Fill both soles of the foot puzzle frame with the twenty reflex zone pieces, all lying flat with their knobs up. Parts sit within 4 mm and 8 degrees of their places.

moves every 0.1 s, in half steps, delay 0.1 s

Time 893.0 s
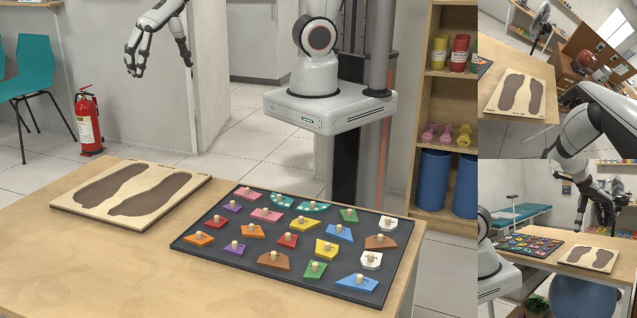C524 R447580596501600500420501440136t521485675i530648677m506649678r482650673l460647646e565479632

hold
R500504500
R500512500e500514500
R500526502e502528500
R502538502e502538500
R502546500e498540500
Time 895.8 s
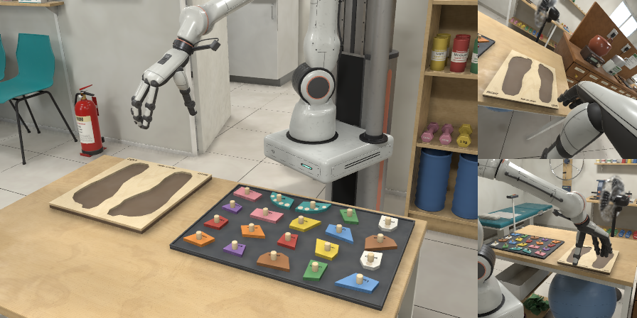C524 R447618596501600500420501440136t521485675i530648677m506649678r482650673l460647646e565516632

Ri503500500m503500500r502415462l507431500
Rr503426433l510413463
Rr503463431l507442435
Rr501492462l502482444
Rr501499488l499501474
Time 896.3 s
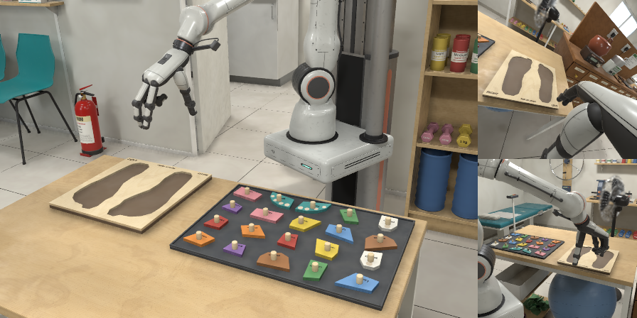C524 R447617596501600500420501440136t521484675i533648677m509649678r485558608l470554612e565516632

Rr500500497l501501493
R502500496t500505501i501492501m500495500r500500498l501500497
R506498490t500510501i501487501m500489500r500500498
R510498480t500512501i500487500m500488500
R516500468500498500500t500513500i500489500m500488500
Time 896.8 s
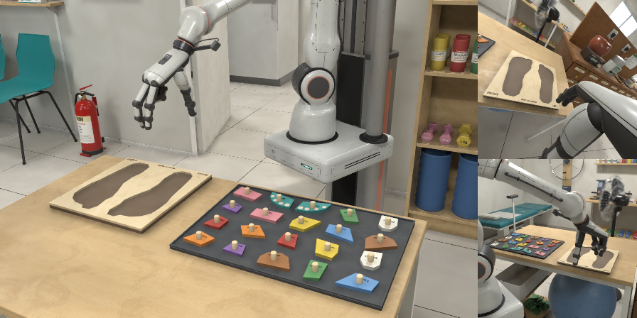C524 R447617595501600500420501440130t521490676i534639678m508644678r486557594l470555585e566516632

R522500456t500512500i500488500m500488500
R526500446500496500500t500512500i500488500m501488500
R530498438498494500500t500513500i500488500m501488500
R534498432498494500500t500512500i500488500m500488500
R534498430498496500500t500511500i500488500m500488500
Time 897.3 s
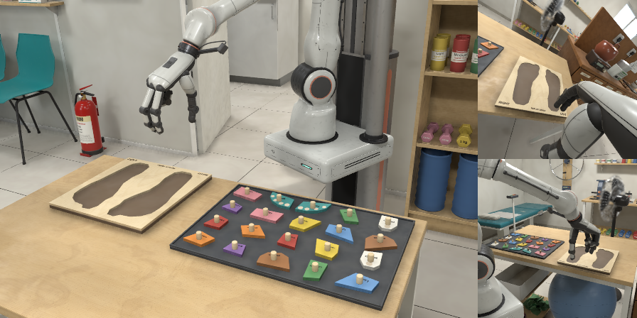C524 R453618582501600501422501438091t522510677i534620678m509624678r486557594l470555585e568517634

R534500430498494500500t500510500i500488500m500488500
R536500430498494500500t500510500i500488500m500488500
R536500428498496500500t500509500i500488500m500488500
R536498430498496500500t500509500i500488500m500488500
R534498430498494500500t500510500i500488500m500488500
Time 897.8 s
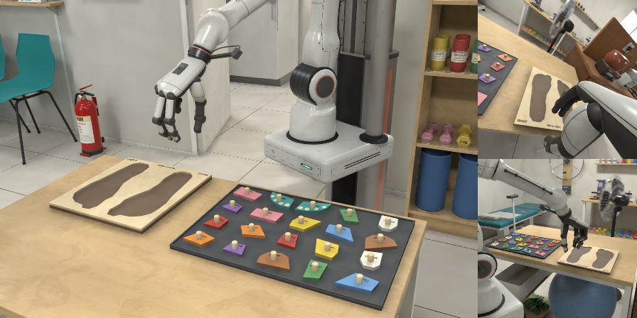C524 R463618563500600501425501434054t521527677i534600678m509604678r486557594l470555585e567517637

R534500430498494500500t500510500i500489500m500488500
R536500428498494498500t500510500i500494500m500489500
R536498428496494498500t500511500i500496500m500494500
R534498430496496500500t500501499m500499499
R534498430498496500500t500501499i500497499m500498499r500501497l500500498
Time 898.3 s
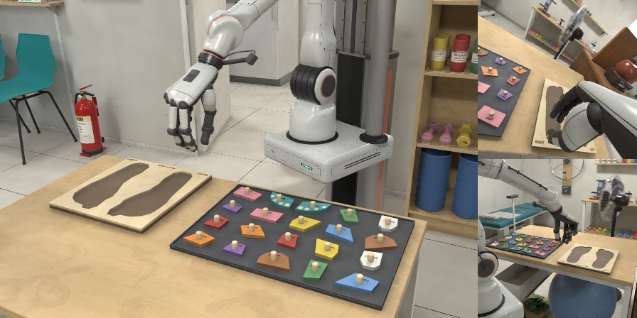C524 R472618543500600501428501431023t522542677i534586678m509586678r486557594l470555585e562516636

R534500430498494500500t500503500i500500499m500499500r500501500l501500500
R534500430498494500500t500503501i500501500r500500501
R534500432498494498500t500503501l500500501
R534498432t500501500i500500501m500499500r500499500
R534498432496496500500t500503499i500498500r500500497l500500497
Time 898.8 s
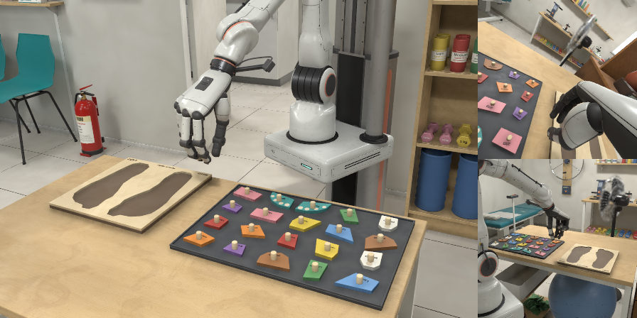C524 R481618523500600501431501427019t522545677i534585678m509585678r486557594l470555585e556516629

R536498430498494500500t500502500i500499500m500501500r499500500l501500500
R536500430498494500500m500501500r500500501
R534500430498494500500i500501500
R534500432498494500500
R534498432498494500500
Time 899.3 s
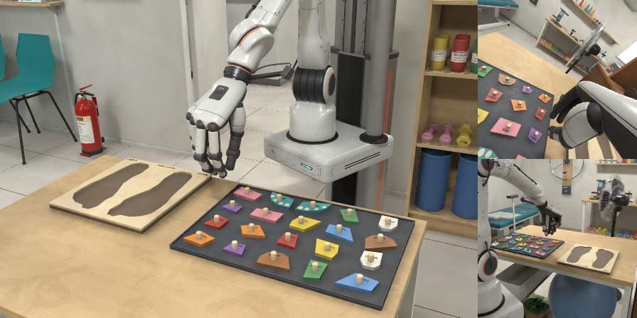C524 R491618504500600501435501424016t522548677i534584678m509585678r486557594l470555585e551517619

R534498432
R534498432496496498500
R534498432496494498500
R534498432498494500500
R534498432498494500500
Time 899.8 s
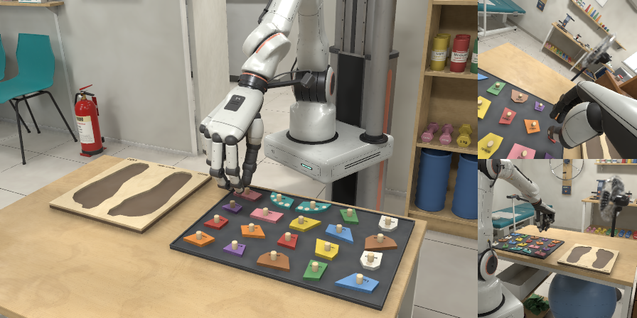C524 R500618484500600501438501421016t522548677i534585678m509585678r486557594l470555585e548520606

R534498430498494500500
R534498432498496500500
R534502434496496500500
R532510436496494500500
R528522442498494500500
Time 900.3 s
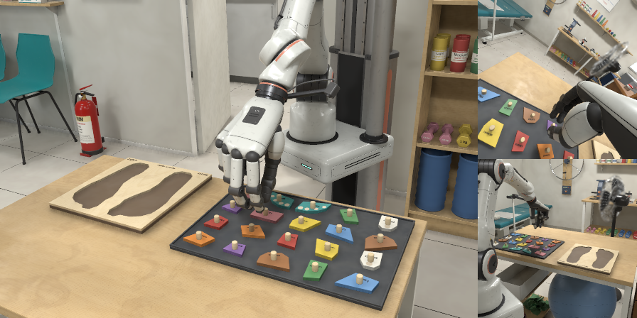C524 R509618465500600501442501419016t522548677i534585678m509585678r486557594l470555585e548526591

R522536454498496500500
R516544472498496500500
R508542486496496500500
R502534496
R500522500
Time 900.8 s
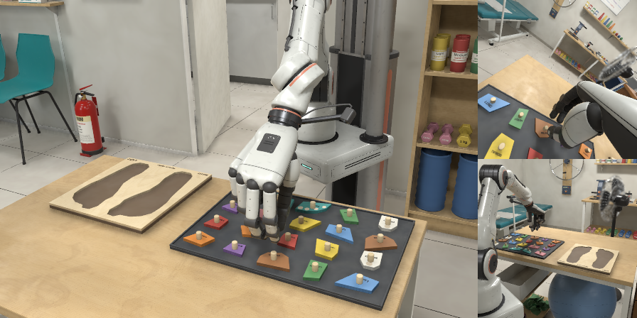C524 R515628453500600501446500416016t522548677i534585678m509585678r486557594l470555585e547532581

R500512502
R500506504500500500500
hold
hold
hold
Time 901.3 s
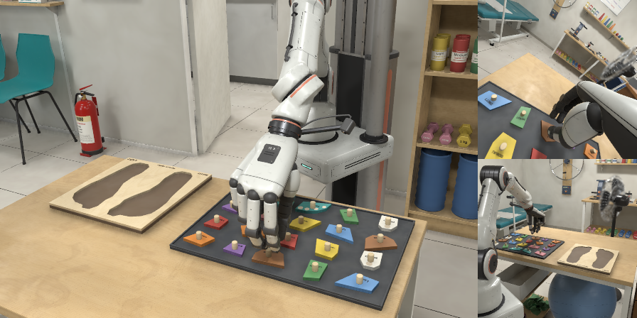C524 R515632453500600500446500416016t522548677i534585678m509585678r486557594l470555585e547533580

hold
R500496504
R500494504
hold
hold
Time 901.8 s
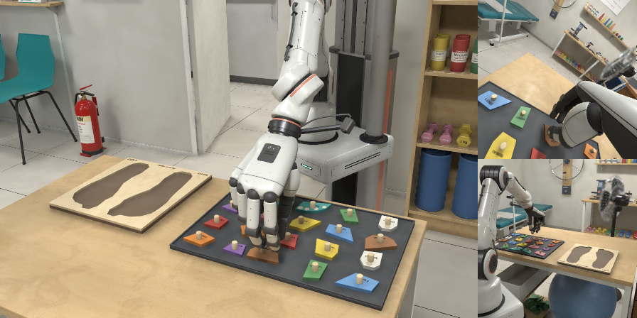C524 R515632453500600500446500416016t522548677i534585678m509585678r486557594l470555585e547533580

hold
R494498510
R488498518
R482500528
R478502532
R484508524500502500500
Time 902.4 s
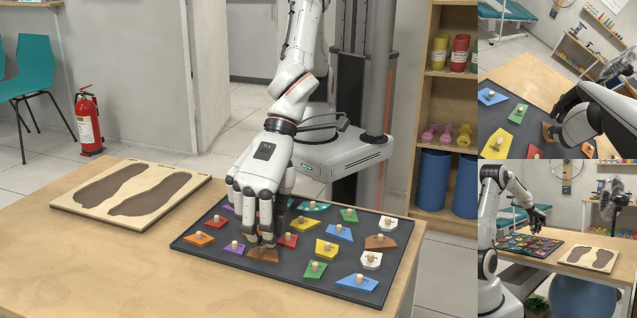C524 R512632456500600500446500416016t522548677i534585678m509585678r486557594l470555585e547531582

R492512512
R498508506
hold
hold
hold
R500510502
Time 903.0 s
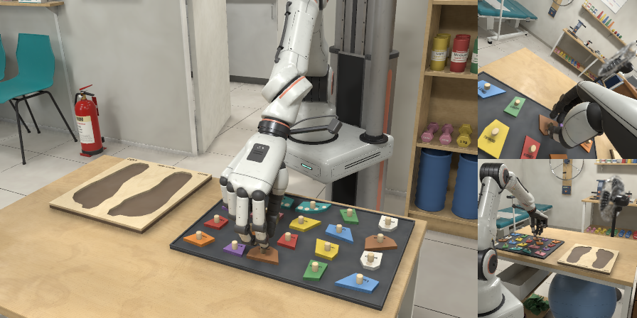C524 R510634460500600500445500416016t522548677i534585678m509585678r486557594l470555585e546531584

R500522502t499504500i500497500m500497500
R500524502t499506500i500495500m500495500
R500516502t500506500i500494500m500495500
R500508504t500506500i500494500m500495500
Rt500505500i500494500m500495500
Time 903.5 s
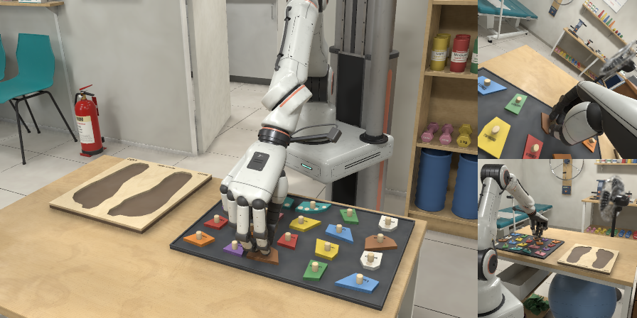C524 R510639460500600500445500416007t521553677i534580678m509581678r486557594l470555585e545532582

Rt500501500i500498500m500498500
R500496502t500504498i499498499m500499499r500500498l500500499
R500488502r500501496l500501497
R500474504t500506498i499496499m500497499r500500496
R496458510500502500500r500501496l501501497
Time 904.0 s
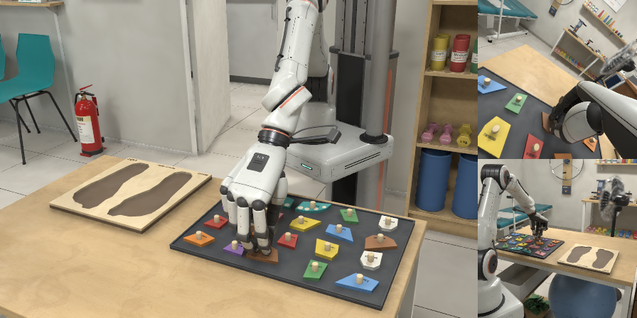C524 R510639460500600500445500416002t521555677i534578678m509579678r486557592l470556583e545532582

R486452520500504500500
R468460544500506500500
R450476568500506500500
R438490582500506500500t501505499r500500499l500500499
R434496586500508500500
